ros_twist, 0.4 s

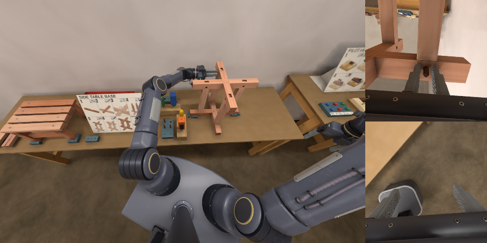R 483 -485 311, 0 0 -100, -21 -98 0, 98. L 763 104 319, 43 -90 0, 90 43 1, 20. Base. Camera 36 26 857, 47 20 -86, 40 -92 0

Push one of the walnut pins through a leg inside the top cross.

right_twist: {linear: {x: 0.000, y: 0.000, z: 0.000}, angular: {x: 0.00, y: 0.00, z: 0.00}}
right_gripper: {position: 0.098}
left_twist: {linear: {x: -0.004, y: 0.004, z: 0.000}, angular: {x: 0.00, y: 0.00, z: 0.00}}
left_gripper: {position: 0.000}
cmd_vel: {linear: {x: 0.000, y: 0.000}, angular: {z: 0.000}}
